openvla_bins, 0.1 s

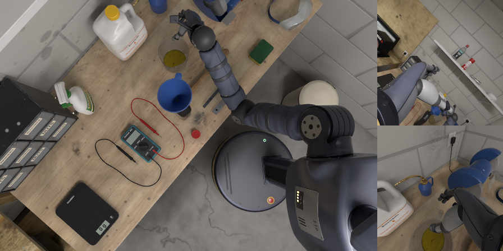R -39 -362 1040, -53 4 85, 27 -94 21, 68, tips 15 5 125, 23 88 126, 6 88 125, -10 40 66, -21 39 59. L 92 286 491, -15 -98 15, 99 -13 9, 96, tips 15 12 123, 21 -106 124, 4 -106 125, -13 -107 122, -28 -104 102. Camera 1198, 1 -7 -100

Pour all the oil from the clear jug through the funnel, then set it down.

130 129 135 128 128 129 180 128 128 128 128 128 128 128 128 128 128 128 128 128 128 128 128 128 128 128 128 128 255 128 128 128 128 128 128 128 128 128 128 128 128 128 128 128
